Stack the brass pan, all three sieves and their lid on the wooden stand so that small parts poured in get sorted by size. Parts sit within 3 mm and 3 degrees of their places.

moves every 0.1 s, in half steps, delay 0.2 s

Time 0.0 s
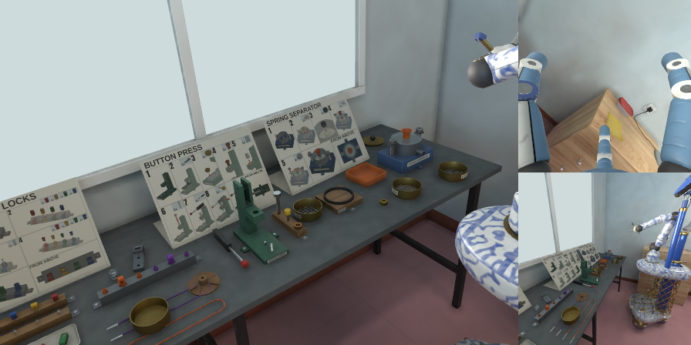C528 R669582545570508571570471435142t500418647i571541647m429541647e661549433

hold
R489500498500496500500t500501501i498499501m502499501
R471502496499492499500t500509503i488493504m512493504
R447504490497486497500t500503500i498499500m502499500
R421506486496480496500t500507502i491495503m509495503
R405508480495476493500t500517503i478487504m522487504
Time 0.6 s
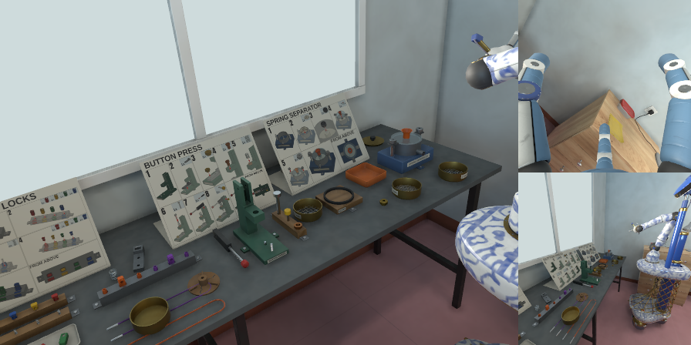C528 R662583544565508576574470440133t500424649i564537649m436537649e662549432

R400510478494472495500t500501500i499499500m501499500
R399512475494472495500t500507501i491495501m510495501
R399514469494472495500t500488496i516509495m484509495
R400518468494472495500
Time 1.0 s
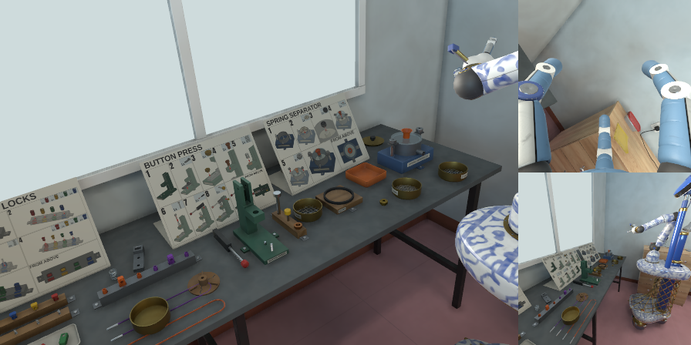C528 R641585539549508587583464456116t500430650i556532651m444532651e664549433

R402520466494472495500i512507496
R404522463494472495500
R403524462493472493500
R403528462493472493500
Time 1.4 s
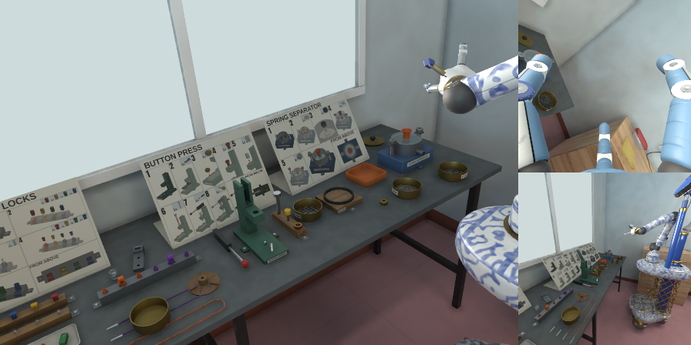C528 R618589531531510595588459475139t500422647i567539647m432539647e663548437

R406530462494472495500
R407534463494470495500
R409536461493470493500
R409538461491470495500
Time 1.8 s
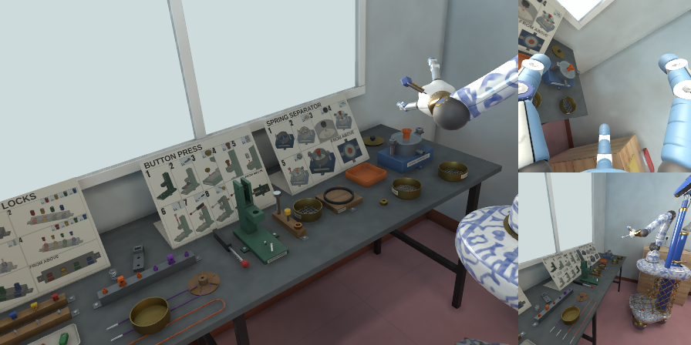C528 R597596523511513599589454496141t500422647i568539647m432539647e658545446

R409542461493468496500
R410546463494468495500
R411548464493468493500
R413552465493470493500
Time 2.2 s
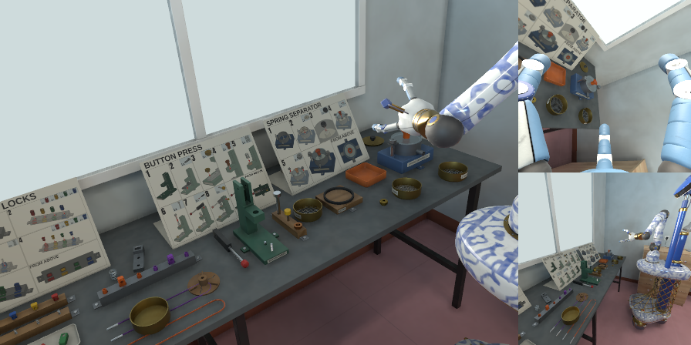C528 R579604515492517598586451515141t500422647i568539647m432539647e651544455

R416554465494468495500
R416558468494468495500
R419560468493468493500
R417564469493468493500
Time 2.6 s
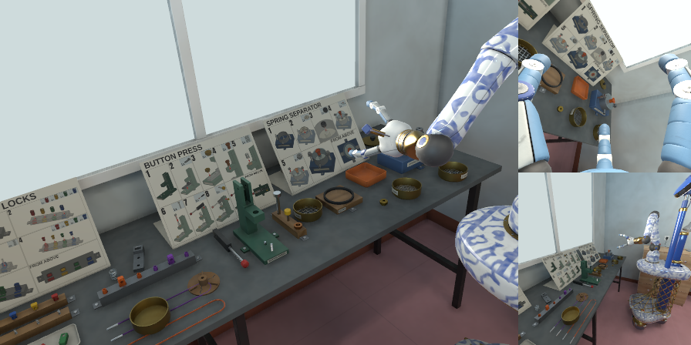C528 R560615507471522593577448536141t500422647i568539647m432539647e636546470

R422568471493466493500e435538549
R425570470493466493500
R426572472494468495500
R428574473494468495500
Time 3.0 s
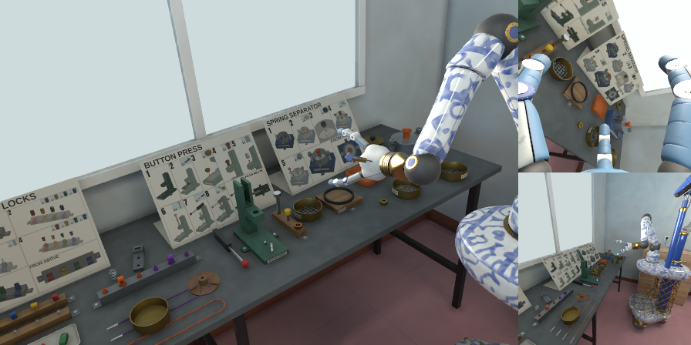C528 R540632499450530581562447558141t500422647i568539647m432539647e617556484

R430578473493468493500
R436576473493468493500
R440576474494470495500
R451562480493474496500
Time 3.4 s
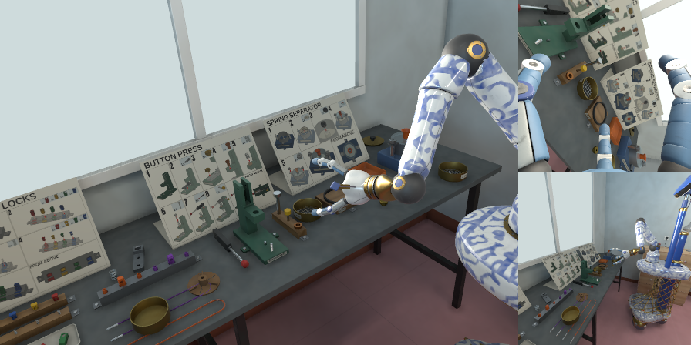C528 R526646493437535569547447570141t500422647i568539647m432539647e607563488

R465544488494482498500e479532524
R483524493499490499500
R494512498499494499500
hold
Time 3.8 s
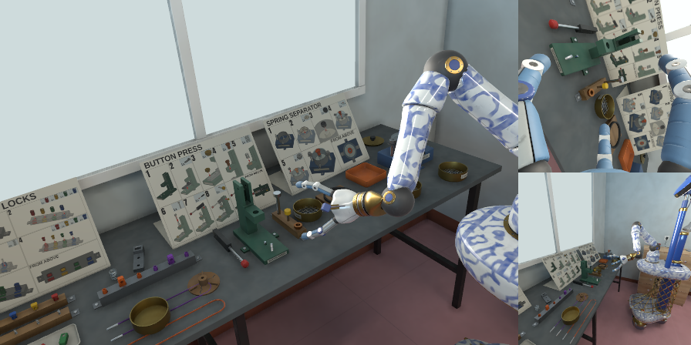C528 R516658488428539557534448579141t500422647i568539647m432539647e598573493

hold
hold
B501503500
B503510500
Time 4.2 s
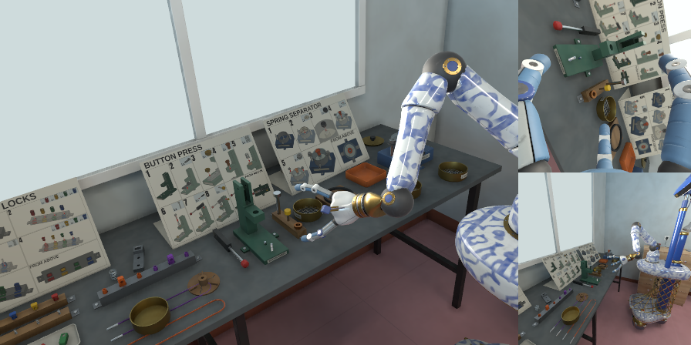C528 R516659488427540556532448579141t500422647i568539647m432539647e599573494

B506520500
B509530500
R497500500 B511539500
B513545500
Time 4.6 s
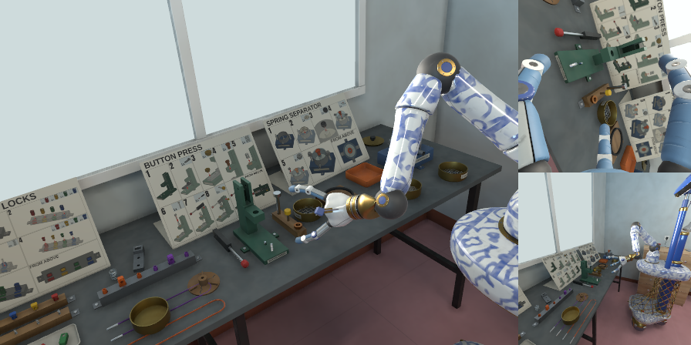C528 R508659485427540555532449579141t500422647i568539647m432539647e591573491

B515550500
R500500500 B516553500
B516554500
B515553500
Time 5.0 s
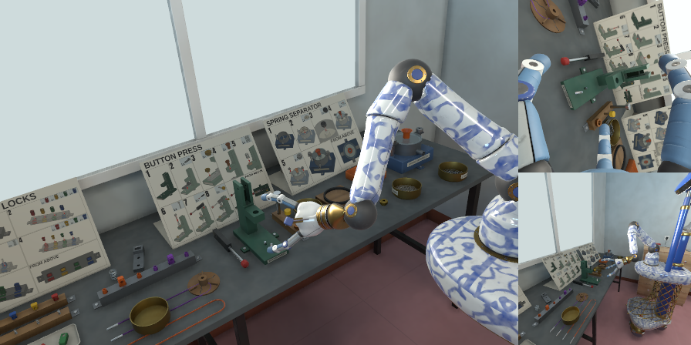C528 R487659477427540555532449579141t500422647i568539647m432539647e570573482

B514550500
B513545500
B512539500
B509531500
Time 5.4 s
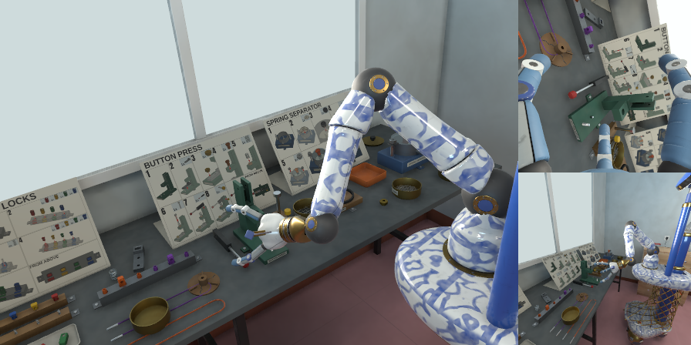C528 R468659469427540556532448579141t500422647i568539647m432539647e553573476

B506521500
B503511500
hold
hold
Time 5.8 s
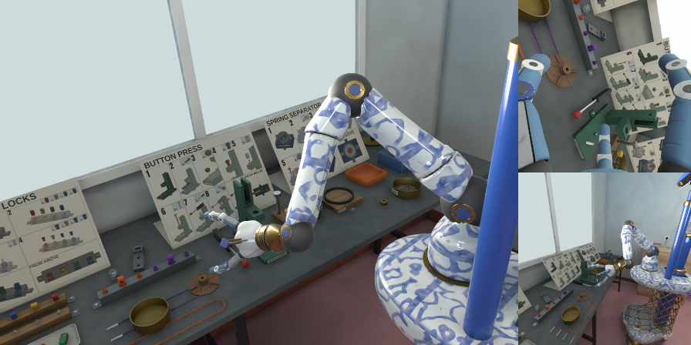C528 R456659464427540556532448579141t500422647i568539647m432539647e539573470

hold
hold
hold
R496500499
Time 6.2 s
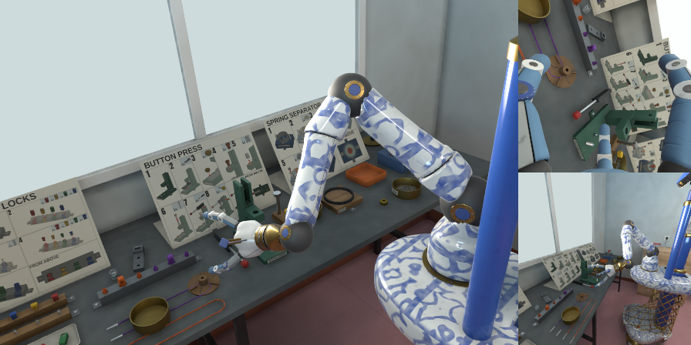C528 R456659465427540556532448579141t500422647i568539647m432539647e539573470

R477506493496496504500e493504493
R444518485488486511500e481510483
R410528471482478514500e470518473
R387536461481468512500e459526461
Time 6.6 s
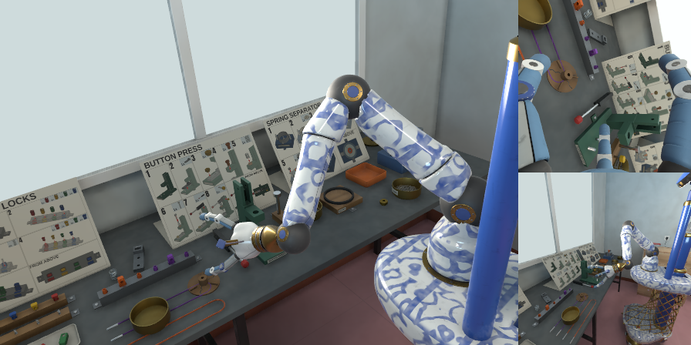C528 R452660463425539553532451581141t500422647i568539647m432539647e538574469

R381542453482460508500e456528450
R388546451487454499500e457530440
R404548455495454490500e461532436
R424544465505460483500e468530437
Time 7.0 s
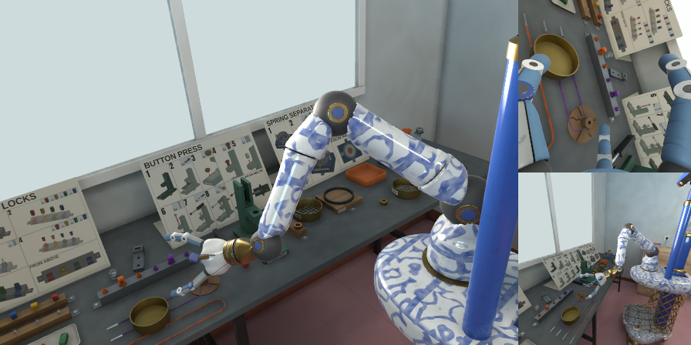C528 R424670452411539523508465593141t500422647i568539647m432539647e527581457

R445534478511468478500e475524443
R464522489513478479500e483518453
R479512497512486487500e490512467
R490504499507494493500
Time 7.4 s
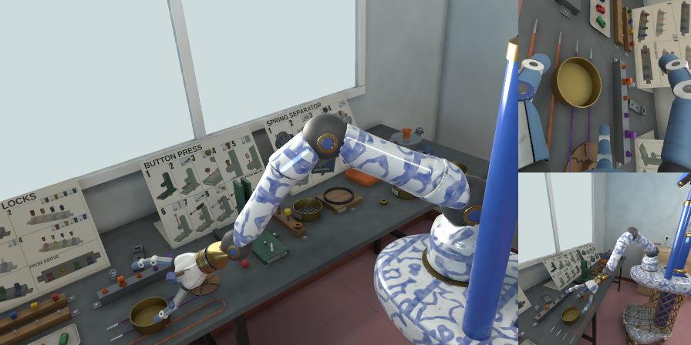C528 R412677446413549505483460590141t500422647i568539647m432539647e522586447

R497500500
hold
hold
R486510501t500505500i496498500m504498500
R473524500
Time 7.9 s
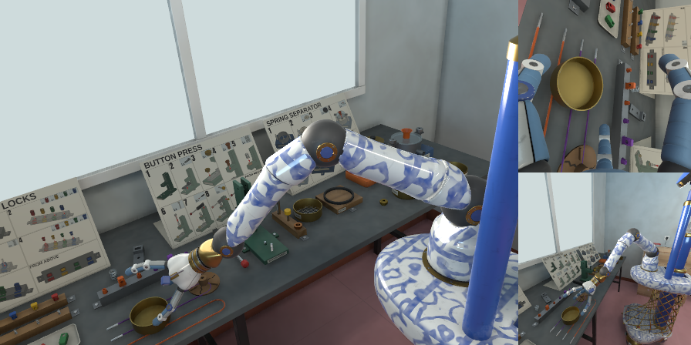C528 R410679446415553503477458588141t500422647i568539647m432539647e521588443

R462536501
R459538501500500503500t500502501i497498501m503499501
R470536500t500511502i486492503m514492503
R483530501t500500501i498499500m502499500
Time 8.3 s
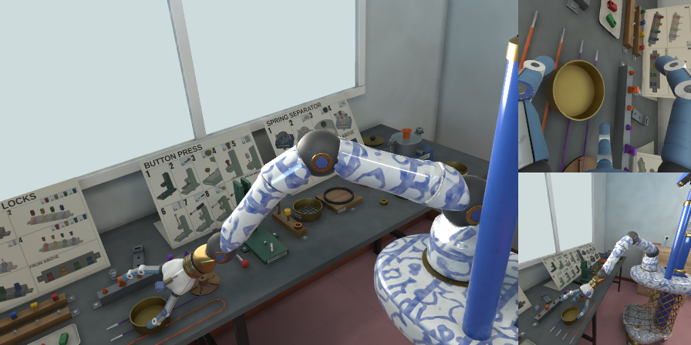C528 R403684446415553503477458588131t500427647i564537647m436537647e516598443

R492526500t500507501i488493501m511493501
R494526500t500494498i507504497m493504497
R497514500i507504498
Ri509505498m491505498
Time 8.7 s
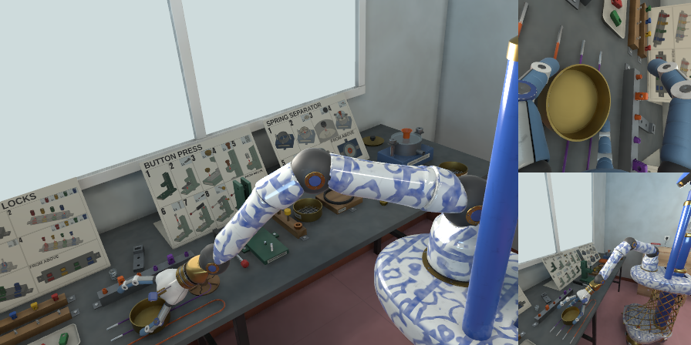C528 R400691446415553503477457588118t500431648i557533648m443533649e514603443

Rm496502499
Rt500507500i498499500m503498500
R500500500t500510500i492495500m509495500
Rt500507500i490494500m510494500
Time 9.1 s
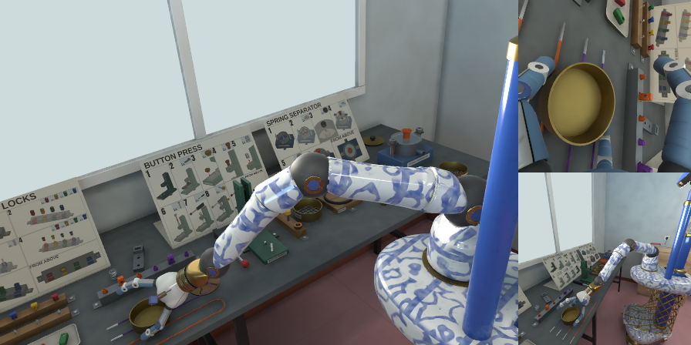C528 R400692446415552503477457588130t500427646i563536647m436537647e514605443

Rt500501500i496498500m504497500
Rt500495500m501500500
Rt500510502i484491501m517490501
Rt500526500i465480496m536479496
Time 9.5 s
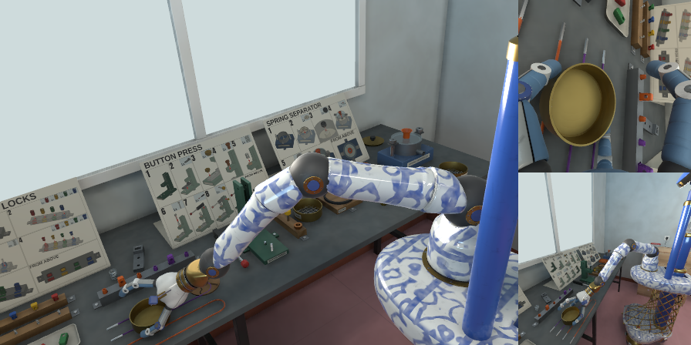C528 R399693446415552503477457588114t500434647i555532647m444533646e514605443

Rt500540496i453473487m548472487
R500496500t500533497i469482491m537472491
R500486500t500532496i489494496m525466492
R500474500t500523498i512507505m507465496
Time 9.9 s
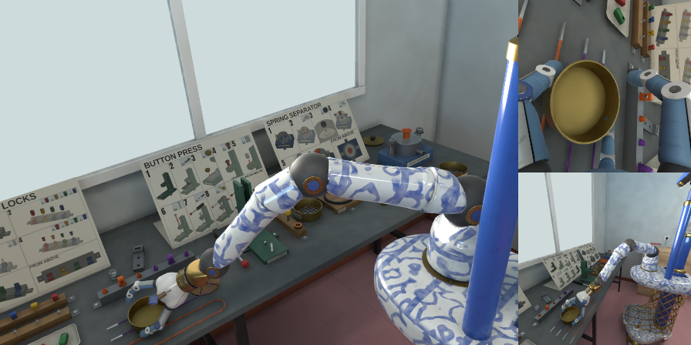C528 R399693446415552503477457588083t500437647i526515644m458537647e514605443

R501462501t501516499i521512507m500470499
R501454501t501512500i521512506m499475500
R500458500t501510501i516509503m503481500
R501472499t501509501i511506501m507486500
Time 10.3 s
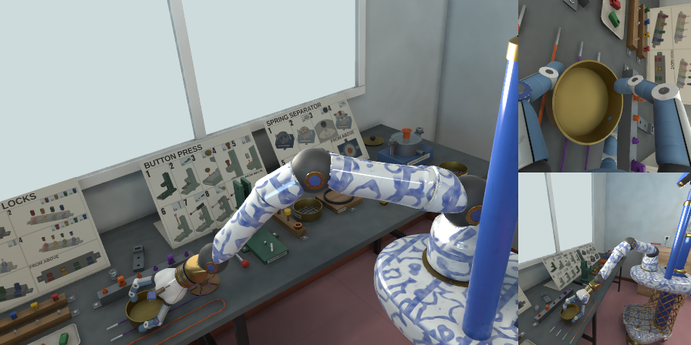C528 R399686446415552503477457588086t500437646i526515644m452536646e516600443

R501486499t500507501i508504501m508488501
Rt500507501i506504501m508490501
Rt500506501i505503501m507490501
Ri504502500m507491501
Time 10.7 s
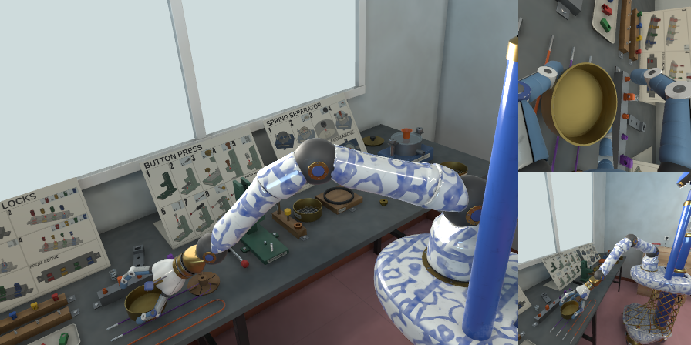C528 R400681446415552503477457588098t500436646i539523646m447534646e517597443

R503498503m507492500
R515492510500502500500t500506500i502501499
R531484522500504500500
R552474538500506500500i501501500
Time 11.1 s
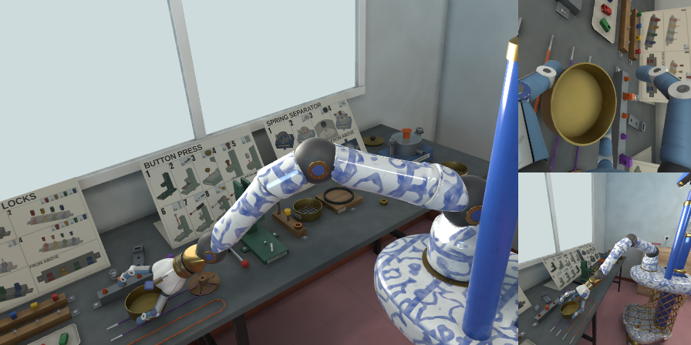C528 R401681447415552504478457588103t500435646i545526647m447533646e517596443

R570466551500508500500t500506501m506493501
R580460558500510497500e542430516
R583458560500512497500e546432511
R583460560500512500500e550436515
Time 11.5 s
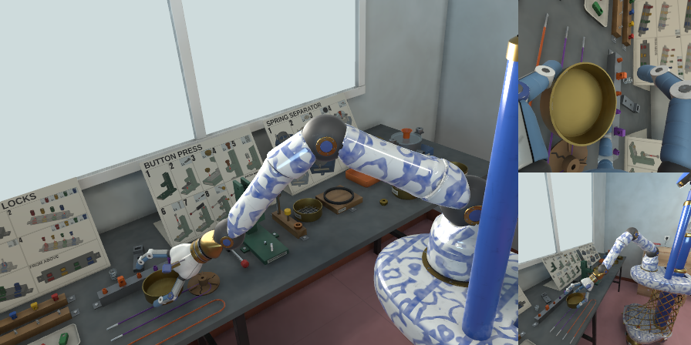C528 R415674457415552509483457589104t500435646i546527647m447533646e525582447

R583460563500512500500
R582460562500512497500
R582458562501512499500
R583458563500512500500
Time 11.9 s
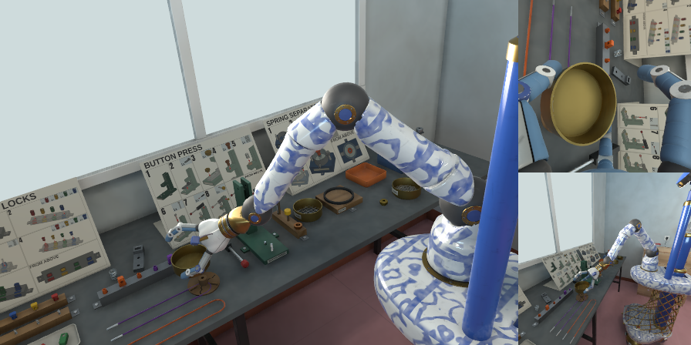C528 R433665471417553516491458590104t500435646i546527647m447533646e536569451

R583460563499512499500
R583460563499512499500
R584460562500512500500
R584462562501512499500
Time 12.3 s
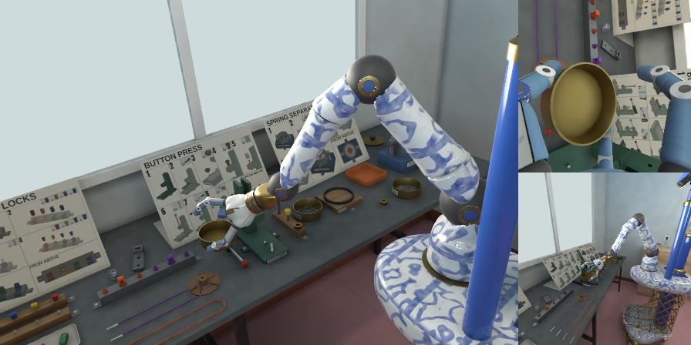C528 R449657483418553522497458591104t500435646i546527647m447533646e546561454

R583468563501512499500e559468499
R584480564500512500500e551476503
R586490566500512500500
R589496568500512500500
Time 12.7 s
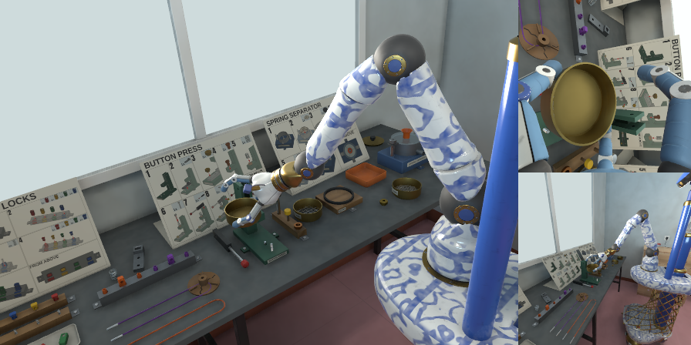C528 R467650497420553529505457590104t500435646i546527647m447533646e560553456

R589500566499514499500
R587506564499514499500
R584512564501512499500
R584520564501512499500
